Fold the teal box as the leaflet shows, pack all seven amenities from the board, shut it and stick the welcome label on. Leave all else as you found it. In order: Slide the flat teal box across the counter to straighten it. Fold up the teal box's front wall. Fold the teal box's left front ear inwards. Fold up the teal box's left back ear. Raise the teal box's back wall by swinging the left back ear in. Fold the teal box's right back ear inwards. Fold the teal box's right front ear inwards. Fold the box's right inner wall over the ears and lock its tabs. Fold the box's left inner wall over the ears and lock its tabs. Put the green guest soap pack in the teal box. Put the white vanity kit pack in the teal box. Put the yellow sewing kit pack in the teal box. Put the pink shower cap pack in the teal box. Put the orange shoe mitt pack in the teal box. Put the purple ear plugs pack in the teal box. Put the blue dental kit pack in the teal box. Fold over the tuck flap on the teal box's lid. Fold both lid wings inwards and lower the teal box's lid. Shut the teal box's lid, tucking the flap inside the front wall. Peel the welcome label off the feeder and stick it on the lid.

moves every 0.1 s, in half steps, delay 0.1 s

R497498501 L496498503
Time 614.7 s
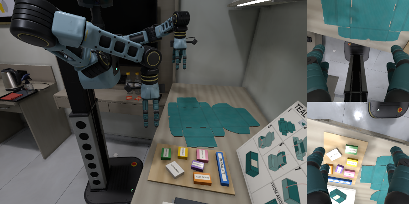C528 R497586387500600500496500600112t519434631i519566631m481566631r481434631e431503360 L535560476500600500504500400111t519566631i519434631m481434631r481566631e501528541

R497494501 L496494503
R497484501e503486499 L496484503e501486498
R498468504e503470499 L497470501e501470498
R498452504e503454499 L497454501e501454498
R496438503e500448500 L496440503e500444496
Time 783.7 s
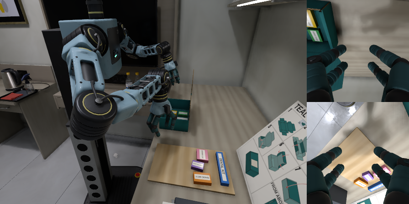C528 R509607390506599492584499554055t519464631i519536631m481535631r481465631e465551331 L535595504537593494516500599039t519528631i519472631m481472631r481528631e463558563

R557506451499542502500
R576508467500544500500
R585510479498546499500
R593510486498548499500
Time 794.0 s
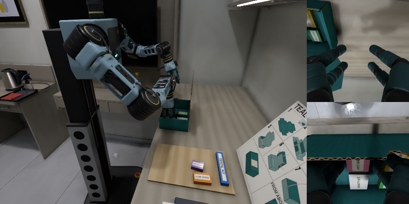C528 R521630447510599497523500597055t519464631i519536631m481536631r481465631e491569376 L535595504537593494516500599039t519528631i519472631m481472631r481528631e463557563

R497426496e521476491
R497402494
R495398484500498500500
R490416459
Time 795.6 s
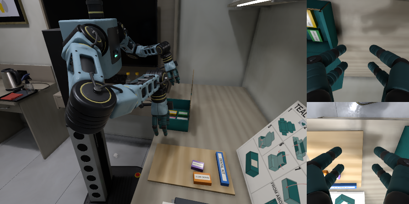C528 R508607391510599499520499598055t519464631i519536631m481536631r481465631e464542327 L535595504537593494516500599039t519528631i519472631m481472631r481528631e463557563

R556508394
R574510401500498500500
R587510403
R594510407499496497500
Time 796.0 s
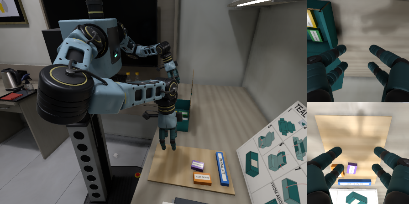C528 R516609373510600498518500598055t519464631i519536631m481536631r481465631e457534323 L535595504537593494516500599039t519528631i519472631m481472631r481528631e463558562

R595512410
R595512410498496499500
R590512414
R563508440498498499500
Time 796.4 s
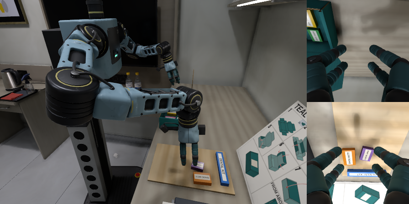C528 R533611356510600499516500599055t519464631i519536631m481536631r481465631e461536324 L535595504537593494516500599039t519528631i519472631m481472631r481528631e463558562

R534502470
hold
hold
hold
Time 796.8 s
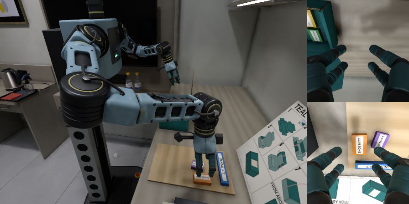C528 R541612348510600499515500599055t519464631i519536631m481536631r481465631e465538326 L535595504537593494516500599039t519528631i519472631m481472631r481528631e463557563

hold
hold
hold
R498500504
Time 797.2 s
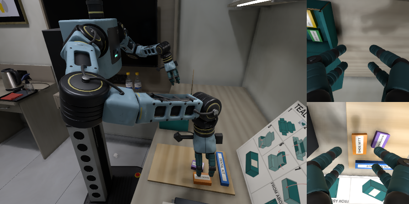C528 R541612349510599498515500599055t519464631i519536631m481536631r481465631e465538326 L535595504537593494516500599039t519528631i519472631m481472631r481528631e463558563

hold
hold
hold
hold
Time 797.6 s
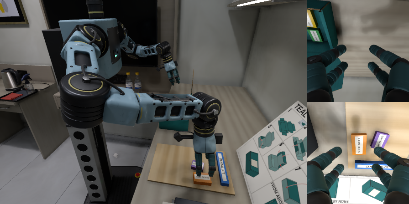C528 R541612349510599498515500599055t519464631i519536631m481536631r481465631e465538326 L535595504537593494516500599039t519528631i519472631m481472631r481528631e463557563

R497520501t500503500i500496500m500496500r500504500
R497542501t500506499i500490499m500490499r500510499
R497560501t500503500i500496500m500496500r500504500e511520510
R499560502500498500500t500499500i500501500m500502500r500498500e512518511
R498554499
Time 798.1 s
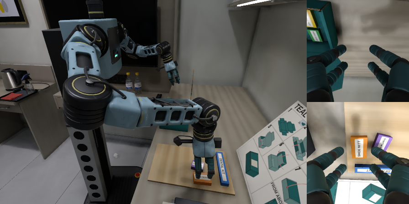C528 R541618349510600498515500599045t519469631i519530630m481530631r481470630e466541327 L535595504537593494516500599039t519528631i519472631m481472631r481528631e463558563

R499546502
R497540501
R497534501
R497522501
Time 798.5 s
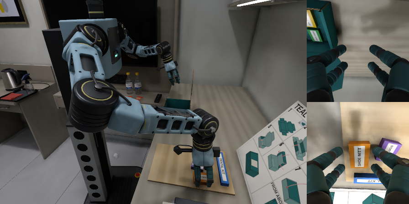C528 R541627349510600499514500599051t519466631i519533631m481534631r481466631e468543329 L535595504537593494516500599039t519528631i519472631m481472631r481528631e463557563

R497510501
hold
hold
hold
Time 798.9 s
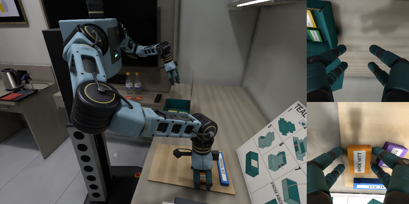C528 R541630349510600499514500599051t519466631i519533631m481534631r481466631e468545329 L535595504537593494516500599039t519528631i519472631m481472631r481528631e463557563

Ri500501501
Rt500505500i500496500m500495500r500505500
Ri500495500
Rt500505500i500495500
Rt500505500i500495500m500495500r500505500
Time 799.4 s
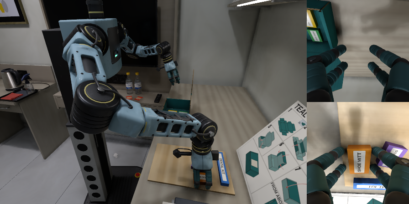C528 R541630349510600499514500599045t519470631i519531631m481531631r481469631e468545329 L535595504537593494516500599039t519528631i519472631m481472631r481528631e463557563

Rt500505500i500495500m500495500r500505500
Rt499500500i500495500
Ri500495500m500495500r500505500
Rt500499500i500495500m500501500r500499500
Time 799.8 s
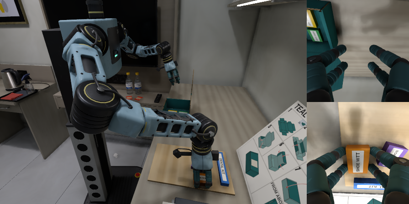C528 R541629349510600498514500599039t518472631i519527631m481527631r481473631e468545329 L535595504537593494516500599039t519528631i519472631m481472631r481528631e463557562

Ri500495500m500501500
Rt500505499i500494499m500494499r500506499
Rt500509498i500489497m500487497r500514497
Rt500512497i500483495m500482495r500519495
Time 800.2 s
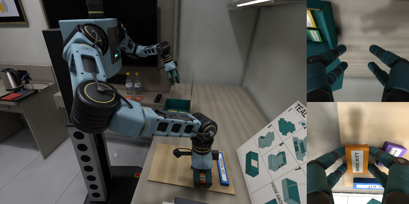C528 R541629349510600499514500599037t518473631i519526631m481526631r481473631e468545329 L535595504537593494516500599039t519528631i519472631m481472631r481528631e463557562

hold
Ri500483495
Rr500516495
hold
R498484499
R497456501
R494434515
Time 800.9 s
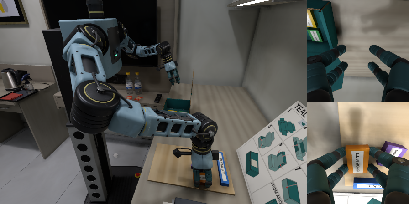C528 R541628349510600499514500599034t518474631i519525631m481525631r481475631e468545329 L535595504537593494516500599039t519528631i519472631m481472631r481528631e463557563

R483430536500502500500
R472442567500502500500
R460456594500502500500
R454466614500502500500
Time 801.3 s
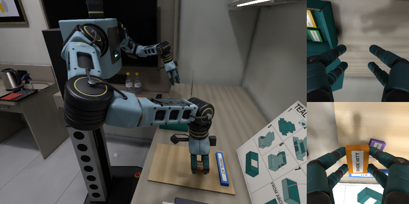C528 R538618356510599498515500599034t518474631i519525631m481525631r481475631e466540327 L535595504537593494516500599039t519528631i519472631m481472631r481528631e463557563

R449472624502504501500
R447474628
R446474630502504501500
R446474630
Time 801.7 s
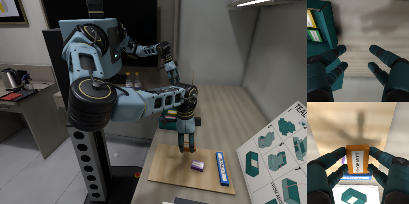C528 R530613376510599498517500599034t518474631i519525631m481525631r481475631e467542328 L535595504537593494516500599039t519528631i519472631m481472631r481528631e463557562

R450476630e548538538
R457478629500502500500
R469480628
R482484626502504501500
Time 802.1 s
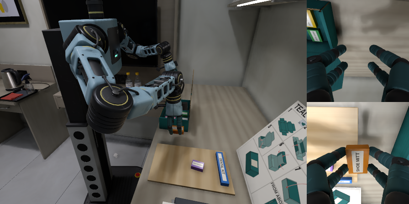C528 R522609398510599498519500598034t518474631i519525631m481525631r481475631e474548334 L535595504537593494516500599039t519528631i519472631m481472631r481528631e463558562

R495490626
R508494626
R519496627500502500500
R525498628
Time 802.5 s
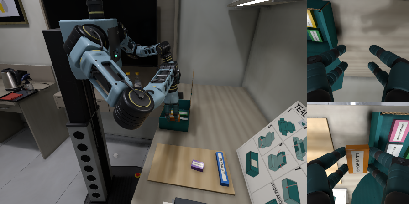C528 R523607420510599498520500598034t518474631i519525631m481525631r481475631e486557348 L535595504537593494516500599039t519528631i519472631m481472631r481528631e463558562

R529500626501502498500
R529500626
R530500624501502498500
R529502621
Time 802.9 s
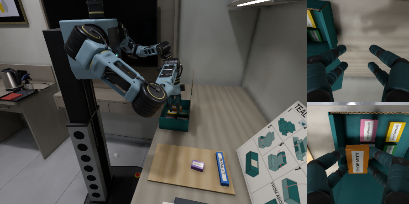C528 R528608441509600497521501598034t518474631i519525631m481525631r481475631e496561369 L535595504537593494516500599039t519528631i519472631m481472631r481528631e463558562

R528510611503502499500
R523526591504502497500
R516548560
R508564531
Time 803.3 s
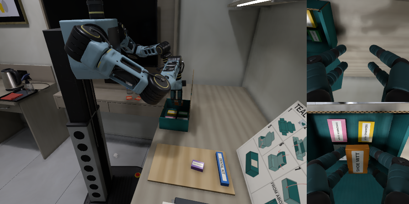C528 R533610460509600497523501597034t518474631i519525631m481525631r481475631e500560389 L535595505537593494516500599039t519528631i519472631m481472631r481528631e463558562

R503574511
R500572500
R500562496
R498546495
